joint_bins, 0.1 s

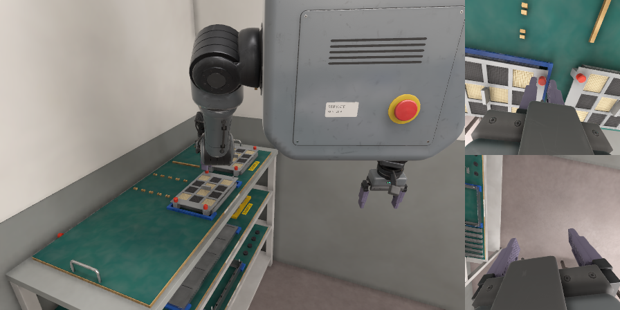R joints 74 51 -120 131 -57 -46 161, 283 -220 101, 20 0 -98, 1 -100 0, 94. L joints 31 6 4 60 31 -90 32, 589 378 78, 2 5 -100, 94 -35 0, 23. Torso joints 536. Base. Camera -570 177 656, 91 7 -41, 6 -100 -3

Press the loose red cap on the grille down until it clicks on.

128 128 128 128 128 128 128 255 128 128 130 127 127 128 127 61 128 128 128 128
